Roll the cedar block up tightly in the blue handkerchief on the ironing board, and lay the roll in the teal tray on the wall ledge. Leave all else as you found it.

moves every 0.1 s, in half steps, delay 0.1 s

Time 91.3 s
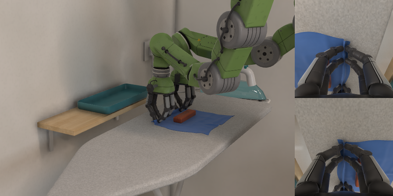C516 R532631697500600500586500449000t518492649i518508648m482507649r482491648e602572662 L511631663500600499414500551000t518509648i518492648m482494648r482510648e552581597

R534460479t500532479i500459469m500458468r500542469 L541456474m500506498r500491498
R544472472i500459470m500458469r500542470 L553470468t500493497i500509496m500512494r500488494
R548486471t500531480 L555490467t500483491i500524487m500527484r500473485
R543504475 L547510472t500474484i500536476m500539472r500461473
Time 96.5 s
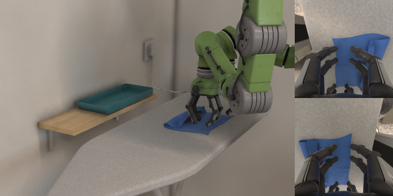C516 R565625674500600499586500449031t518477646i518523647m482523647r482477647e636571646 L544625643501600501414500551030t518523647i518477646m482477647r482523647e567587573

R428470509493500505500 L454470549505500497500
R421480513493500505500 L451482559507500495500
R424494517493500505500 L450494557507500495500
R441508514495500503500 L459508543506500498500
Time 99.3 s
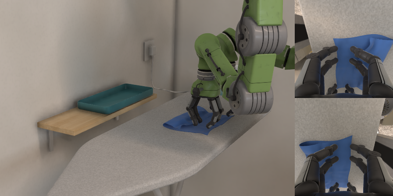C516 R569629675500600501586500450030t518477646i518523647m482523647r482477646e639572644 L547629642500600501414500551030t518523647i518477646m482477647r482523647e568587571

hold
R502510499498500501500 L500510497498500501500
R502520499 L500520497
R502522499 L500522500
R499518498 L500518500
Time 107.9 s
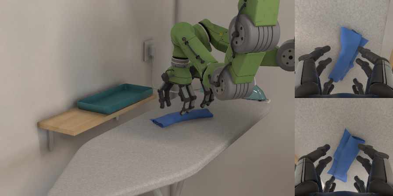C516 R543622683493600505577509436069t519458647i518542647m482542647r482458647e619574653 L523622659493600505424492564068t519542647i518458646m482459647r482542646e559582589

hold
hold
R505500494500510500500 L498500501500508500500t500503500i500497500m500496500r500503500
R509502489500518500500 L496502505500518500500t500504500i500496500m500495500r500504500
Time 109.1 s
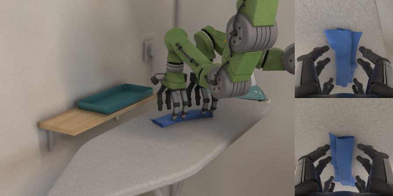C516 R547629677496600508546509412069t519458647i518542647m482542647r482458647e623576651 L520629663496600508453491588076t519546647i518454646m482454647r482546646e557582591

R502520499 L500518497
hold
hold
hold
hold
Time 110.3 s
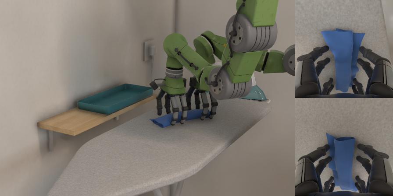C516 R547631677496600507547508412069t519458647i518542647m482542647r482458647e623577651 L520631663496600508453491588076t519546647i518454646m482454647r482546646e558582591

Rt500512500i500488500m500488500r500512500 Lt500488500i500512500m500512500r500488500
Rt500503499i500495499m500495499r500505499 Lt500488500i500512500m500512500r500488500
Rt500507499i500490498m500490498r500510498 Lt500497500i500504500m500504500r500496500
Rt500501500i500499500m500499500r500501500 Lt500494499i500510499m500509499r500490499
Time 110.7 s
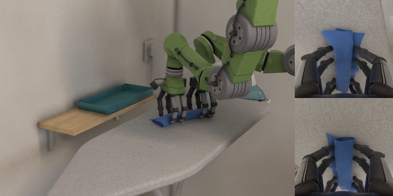C516 R547631677496600507547508412048t519468646i518532646m482532646r482468646e623577651 L520631663496600508453491588049t519532647i518467646m482467647r482533646e558582591

Rt500504500i500495500m500495500r500505500 Lt500498500i500503500m500503500r500497500
Rt500500501i500501501m500501501r500499501 Lt500496499i500504499m500505499r500495499
Rt500503499i500495499m500496499r500505499 Lt500500501i500499500m500500501r500501500
Rt500507499i500490498m500491498r500510498 Lm500499500
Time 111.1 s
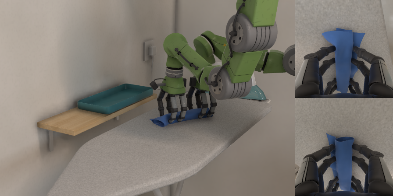C516 R547631677496600507547509412041t519471646i518528646m482528646r482472646e623577651 L520631663496600508453491588041t519529646i518472646m482471646r482528646e558582591

Rt500505499i500493499m500493499r500508499 Lt500501500m500499500r500502501
Ri500497500m500496500r500504500 Li500499501
Rm500496500r500504500
hold
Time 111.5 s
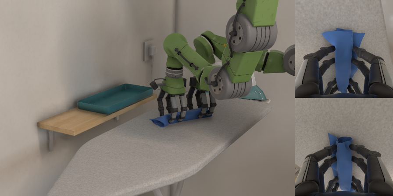C516 R547631677496600507547508412029t519476645i518521645m482526646r482474646e623577651 L520631663496600508453491588043t519530646i518470646m482471646r482530647e558582591

Rt500500501i500501501m500497500r500503500
Rt500499501i500502501 Lt500495501i500504500m500502501r500497501
Rm500498500
Rm500497500 Lt500496500i500504500m500503501r500497500
Li500503500m500504500r500496500
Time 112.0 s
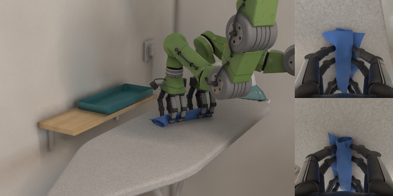C516 R547631677496600507547508412032t519476646i518523646m482526647r482474647e623577651 L520631663496600508453491588037t519526647i518473647m482472647r482528648e558582591

Lm500504500r500495500
Lm500504500r500496500
Lm500504500r500495500
Lm500505499r500495499
hold
Lr500494499
Lm500505499
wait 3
Ri500501500m500497500r500504500
hold
hold
Rm500496500r500505500
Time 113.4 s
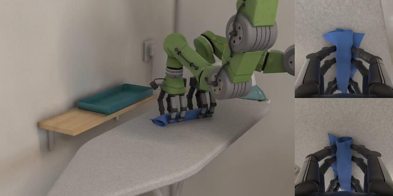C516 R547631677496600507547509412033t519476646i518524646m482526647r482474648e623577651 L520631663496600508453491588034t519525646i518475647m482474648r482525648e558582591

R502500499
Rr500505499
Rr500506499
Rm500495499
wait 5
R495476503500498500500 L497476500500498500500
R489452508500494500500 L491452501500494500500
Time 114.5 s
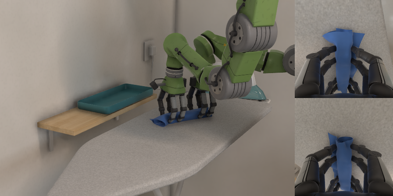C516 R547631678496600507547508412033t519476646i518524646m482526648r482474648e623577652 L520631663496600508453491588034t519525646i518475647m482474648r482525648e557582591

R473438514501488502500 L481438504500488500500
R459438519503482500500 L470438502500482500500
R437446525503474500500 L454446500501474502500
R417458528504466502500 L438458499502466503500
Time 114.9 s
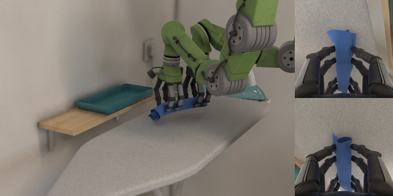C516 R540618681494600508556510418033t519476646i518524646m482526648r482474648e613573655 L515618664494600508444490582034t519525646i518475647m482474648r482525648e553579595

R406466529502462503500 L431466499502462503500
R403470529502462503500 L431472499502462503500
R404474530503466505500 L432476504502466503500
R404478530503470505500 L430478508502470503500
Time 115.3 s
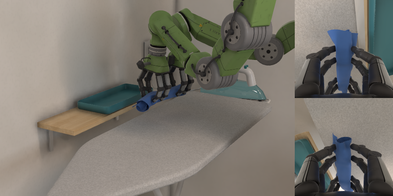C516 R520612688491599507576511436033t519476646i518524646m482526648r482474648e594568661 L500612664490599508424488564034t519525646i518475647m482474648r482525648e546575600

R407484531502476503500 L428484516502476503500
R409490534502482503500 L424490524502482503500
R411498537502490503500 L420498529501490502500
R416504537502494503500 L421502533501494502500
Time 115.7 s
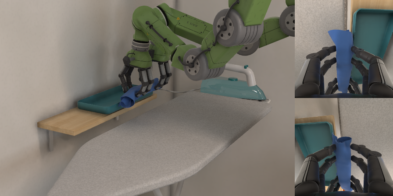C516 R500609695489599507585513449033t519476646i518524646m482526648r482474648e576560667 L483609668488599507415486551034t519525646i518475647m482474648r482525648e536568608

R433514530 L435514529
R451526524 L454526522
R470532516 L469532515501500502500
R479530512 L479528512
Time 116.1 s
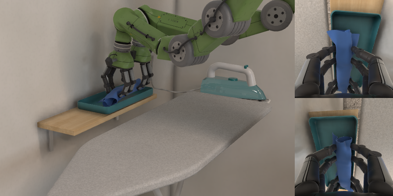C516 R486614702489599507586513451033t519476646i518524646m482526648r482474648e565554672 L470614674488599506414487549034t519525646i518475647m482474648r482524648e529561613

R482526513 L482524513
R480520514500500503500 L479520512
R478518513 L479516512
R481514511 L482512510e481480515
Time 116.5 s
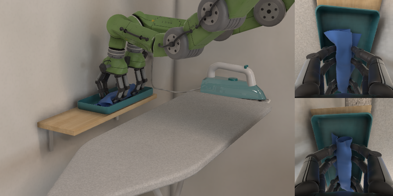C516 R481619704488599507586513451033t519476646i518524646m482526648r482474648e560551674 L465619677488599506414486549034t519525646i518475647m482474648r482524648e525556617

R491508504 L491506504
L500502500
hold
hold
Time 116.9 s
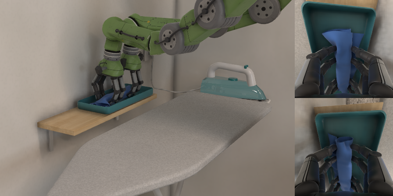C516 R478620706488599507586514451033t519476646i518524646m482526648r482474648e559550675 L463620679488599507414486549034t519525646i518475647m482474648r482525648e524555618

hold
hold
hold
hold
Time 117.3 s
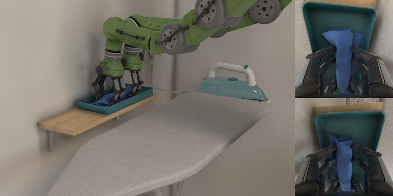C516 R478620706488599507586514451033t519476646i518524646m482526648r482474648e559550675 L463620679488599507414486549034t519525646i518475647m482474648r482525648e524555618

hold
hold
L503500498
hold
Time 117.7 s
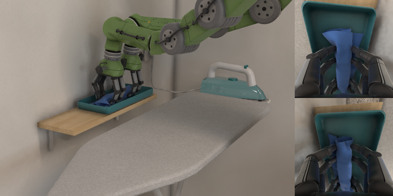C516 R478620706488599507586514451033t519476646i518524646m482526647r482474648e559550675 L463620679488599507414486549034t519525646i518475647m482474648r482525648e524555618

hold
hold
hold
hold
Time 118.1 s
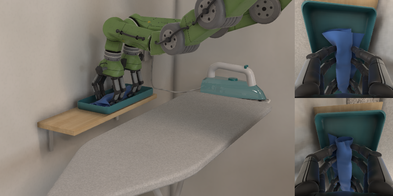C516 R478620706488599507586514451033t519476646i518524646m482526647r482474648e559550675 L463620679488599507414486549034t519525646i518475647m482474648r482525648e524555618

hold
hold
hold
hold
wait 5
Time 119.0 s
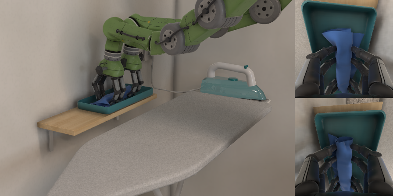C516 R478620706488599507586514451033t519476646i518524646m482526647r482474648e559550675 L463620679488599507414486549034t519525646i518475647m482474648r482525648e524555618

hold
hold
hold
hold
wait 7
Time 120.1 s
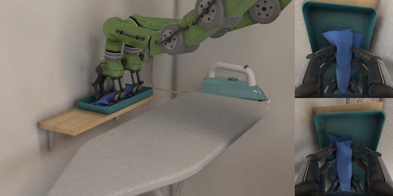C516 R478620706488599507586514451033t519476646i518524646m482525647r482474648e559550675 L463620679488599507414486549034t519525646i518475647m482474648r482525648e524555618

hold
hold
hold
hold
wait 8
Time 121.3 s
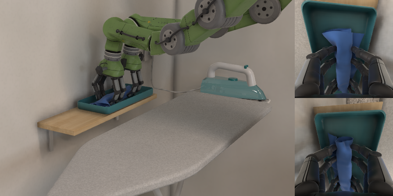C516 R478620706488599507586514451033t519476646i518524646m482525647r482474648e559550675 L463620679488599507414486549034t519525646i518475647m482474648r482525648e524555617

hold
hold
hold
hold
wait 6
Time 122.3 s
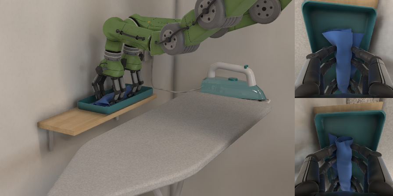C516 R478620706488599507586514451033t519476646i518524646m482525647r482474648e559550675 L463620679488599507414486549034t519525646i518475647m482474648r482525648e524555618

hold
hold
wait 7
R508484497498500494500 L507484495497500495500
R513470494495500489500 L513470494493500490500
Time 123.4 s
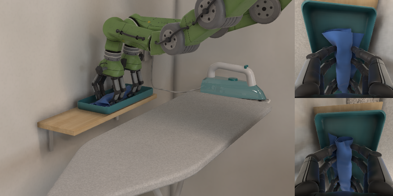C516 R479620705490599506586512451033t519476646i518524646m482526647r482474648e558549675 L464620679489599506414488549034t519525646i518475647m482474648r482525648e523554618

R518462490491500484500 L518462490491500484500
R524464486488500479500 L524464486488500479500
R526470484487500478500 L525468483487500478500
R527478483487500478500 L527476483487500478500
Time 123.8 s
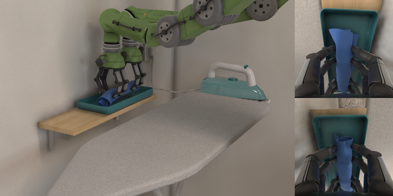C516 R483613703503600498587497450033t519476646i518524646m482526648r482474648e554541677 L468613676502600498413503549034t519525646i518475647m482474648r482524648e520548621

R524482486489500481500 L524484486489500481500
R519486489492500486500 L518488487492500486500
R514490492 L513490491
hold
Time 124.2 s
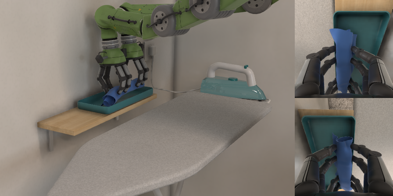C516 R486611701513599493586485451033t519476646i518524646m482526648r482474648e550534679 L471611674513599492414515549034t519525646i518475647m482474648r482524648e517542623

hold
hold
R505498497499500498500 L504498495499500498500
hold
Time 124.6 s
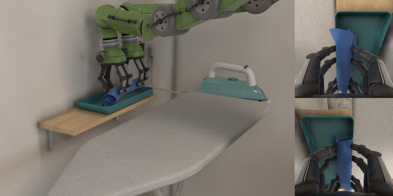C516 R487610701514599492586484451033t519476646i518524646m482526648r482474648e550534679 L472610674513599492414516549034t519525646i518475647m482474648r482525648e517541623

hold
L505498497
L505496497501500502500
hold
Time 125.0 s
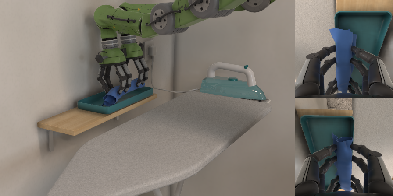C516 R486611701514599492586484451033t519476646i518524646m482526648r482474648e549533679 L471611674513599492414516549034t519525646i518475647m482474648r482524648e517541623

hold
hold
hold
hold
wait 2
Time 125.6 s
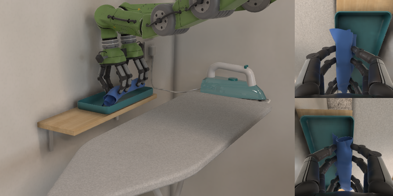C516 R486611701514599492586484451033t519476646i518524646m482526648r482474648e549533679 L471610674513599492414515549034t519525646i518475647m482474648r482524648e517542623

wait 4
R511504495 L510504493499500498500
R516510491499500498500 L515510490
R516514491 L513514491
R509512496 L508514494
